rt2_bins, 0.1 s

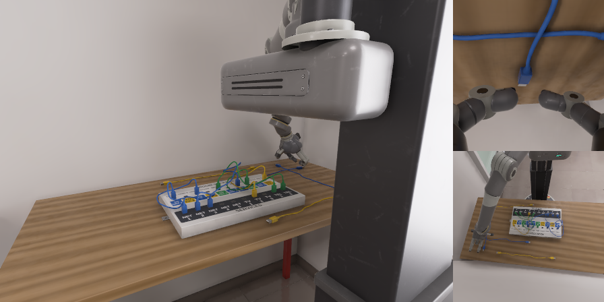R 622 -570 38, 7 -57 -82, 99 -4 11, 22, tips 0 -24 158, 30 125 157, 0 21 160, -30 124 157. Base. Camera -260 406 404, 83 -51 -23, -52 -85 -1

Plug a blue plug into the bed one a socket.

0 128 130 124 128 128 124 218 128 128 128 128 128 128 128 128 128 128 128 128 128 128 128
